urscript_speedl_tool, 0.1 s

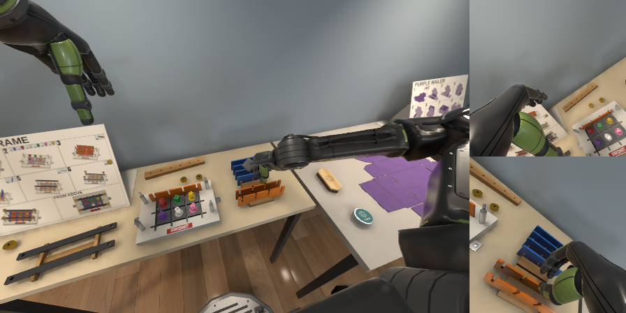R 90 446 376, 0 100 -1, -29 1 96, 11, tips 15 34 124, 23 60 125, 6 60 125, -10 41 65, -22 39 60. L -245 126 282, 0 100 0, 29 0 -96, 96, tips 15 12 123, 21 -106 124, 4 -106 125, -13 -107 122, -28 -104 102. Base. Camera 550, 0 68 74, 100 0 0

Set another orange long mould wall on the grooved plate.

speedl(in_tool([0.001, 0.003, 0.008, 0.00, 0.06, -0.02]), a=5) # right
rq_move(224) # right
set_thumb([0.000, 0.000, 0.000]) # right
set_index([0.000, 0.000, 0.000]) # right
set_middle([0.000, 0.000, 0.000]) # right
set_ring([0.000, 0.000, 0.000]) # right
set_little([0.000, 0.000, 0.000]) # right
speedl(in_tool([-0.005, -0.002, 0.001, 0.00, 0.00, 0.00]), a=5) # left
rq_move(0) # left
set_thumb([0.000, 0.000, 0.000]) # left
set_index([0.000, 0.000, 0.000]) # left
set_middle([0.000, 0.000, 0.000]) # left
set_ring([0.000, 0.000, 0.000]) # left
set_little([0.000, 0.000, 0.000]) # left
set_base([0.000, 0.000, 0.00])
